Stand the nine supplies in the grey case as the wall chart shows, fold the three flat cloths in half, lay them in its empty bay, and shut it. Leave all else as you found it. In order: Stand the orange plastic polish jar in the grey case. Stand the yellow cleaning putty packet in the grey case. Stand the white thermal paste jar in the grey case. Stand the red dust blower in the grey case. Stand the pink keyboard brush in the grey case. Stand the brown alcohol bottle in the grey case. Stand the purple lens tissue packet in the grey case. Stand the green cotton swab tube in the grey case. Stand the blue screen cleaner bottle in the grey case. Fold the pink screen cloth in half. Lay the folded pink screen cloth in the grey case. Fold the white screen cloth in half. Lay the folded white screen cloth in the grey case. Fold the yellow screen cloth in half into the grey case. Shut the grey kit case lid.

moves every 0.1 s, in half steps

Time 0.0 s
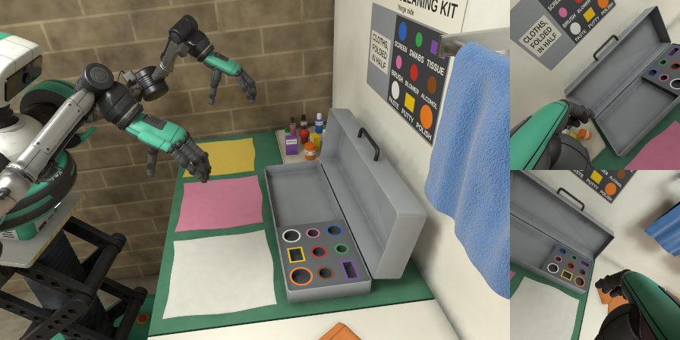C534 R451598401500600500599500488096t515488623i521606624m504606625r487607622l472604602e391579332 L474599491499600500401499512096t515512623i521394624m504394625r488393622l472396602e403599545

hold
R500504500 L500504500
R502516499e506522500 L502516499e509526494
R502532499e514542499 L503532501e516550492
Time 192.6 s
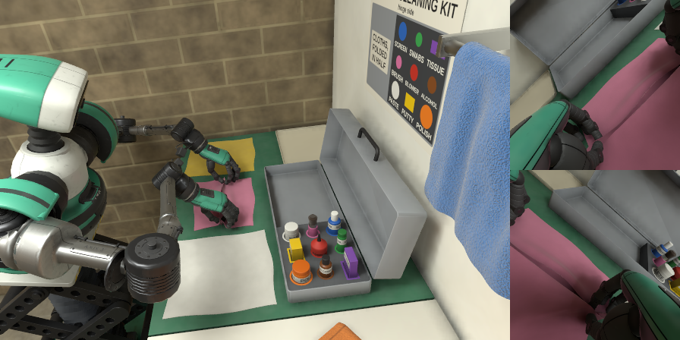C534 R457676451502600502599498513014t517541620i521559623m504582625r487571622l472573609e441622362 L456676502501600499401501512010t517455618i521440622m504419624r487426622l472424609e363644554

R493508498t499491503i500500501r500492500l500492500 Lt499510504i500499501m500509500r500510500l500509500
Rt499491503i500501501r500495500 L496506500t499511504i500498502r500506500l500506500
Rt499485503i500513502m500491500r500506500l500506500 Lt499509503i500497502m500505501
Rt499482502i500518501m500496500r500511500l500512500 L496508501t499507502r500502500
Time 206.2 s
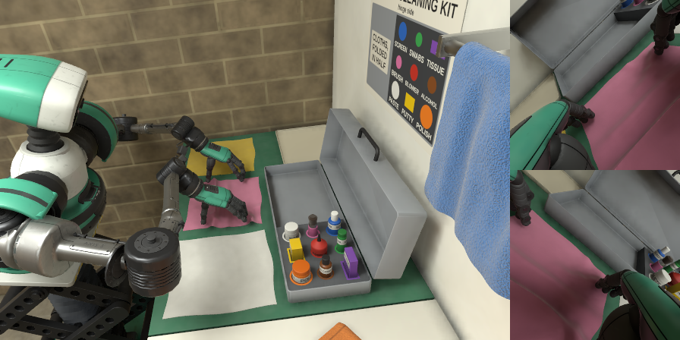C534 R460674452504600500599496512096t515487623i521606624m504607625r487607622l472604602e442620363 L458674502504600500401504512096t515512623i521394624m504393625r487393622l472396603e365643555

L496502500498500494500
R498502501501500497500
R500500500 L500500500
hold
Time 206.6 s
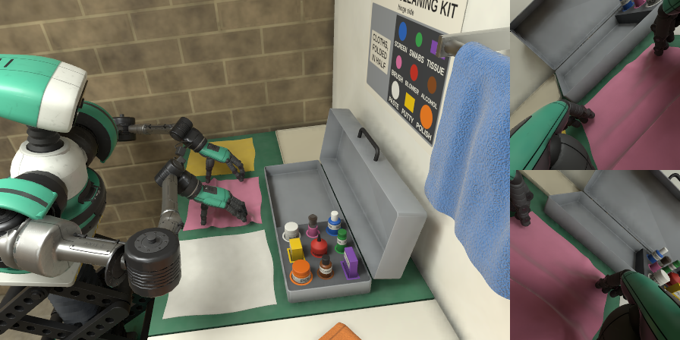C534 R460674452506600501599494512096t515487623i521606624m504607625r487607622l472604602e442620363 L458674502506600499401506512096t515512623i521394624m504393625r487393622l472396603e363643555

hold
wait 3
R500502500 L500502500
R500504500 L500504500
R500506500 L500506500
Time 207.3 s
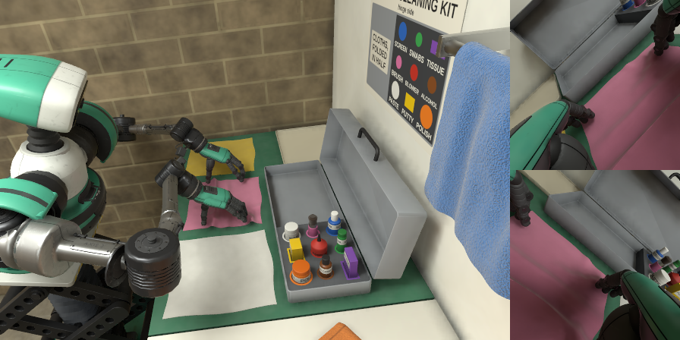C534 R460674452506600501599494512096t515487623i521606624m504607625r487607622l472604602e442621363 L458675502505600499401506512096t515512623i521394624m504393625r487393622l472396603e363643555

R500506500 L500504500
R499506498 L500504500
R499506498 L500504500
L500504500
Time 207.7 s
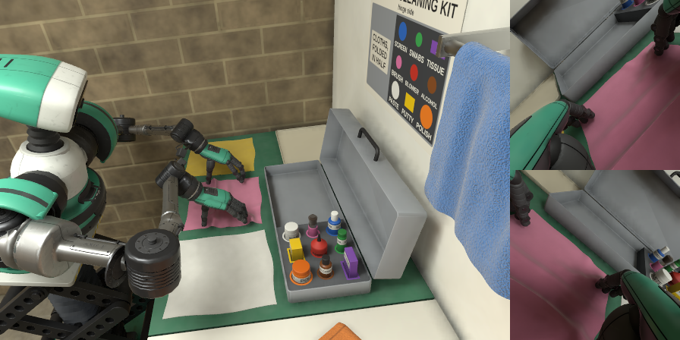C534 R461675452505600501599494512096t515487623i521606624m504607625r487607622l472604602e442621363 L458675502505600499401506512096t515512623i521394624m504393625r487393622l472396603e362643555

R500506500 L500506500
hold
Rt500501500
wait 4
R497504499 L496504500
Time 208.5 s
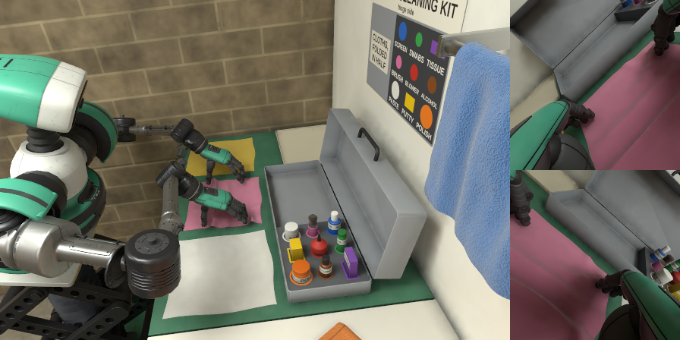C534 R460676452505600501599495512096t515487622i521606624m504607625r487607622l472604602e442621363 L458676502505600499401505512096t515512623i521394624m504393625r487393622l472396603e363643555

R493504498t501502500 L493504498
R489504500t501502500 L491504499
R488504498t501502500 L491504499
R487504499t501503501 L488504498t501503499
